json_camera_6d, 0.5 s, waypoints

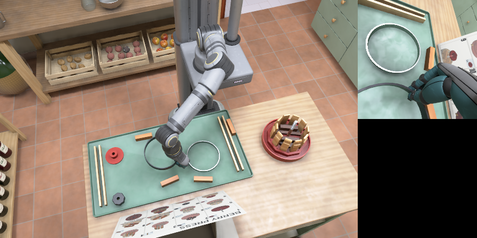R -6 171 1141, -29 29 91, 78 62 5, 0, tips 12 34 105, 20 44 106, 5 45 105. Base. Camera 1128, -5 -52 -85
{"arm": {"position": [-0.006, 0.171, 1.141], "rotation": [0.556, -0.725, 0.407, 0.779, 0.625, 0.048], "gripper": 0.000, "thumb": [0.012, 0.034, 0.105], "index": [0.020, 0.044, 0.106], "middle": [0.005, 0.045, 0.105]}, "base": [0.000, 0.000, 0.000]}

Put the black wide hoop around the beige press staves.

{"arm": {"position": [0.002, 0.161, 1.124], "rotation": [0.570, -0.717, 0.401, 0.770, 0.636, 0.043], "gripper": 0.000, "thumb": [0.015, 0.051, 0.099], "index": [0.017, 0.034, 0.102], "middle": [0.004, 0.039, 0.102]}, "base": [0.000, 0.000, 0.000]}
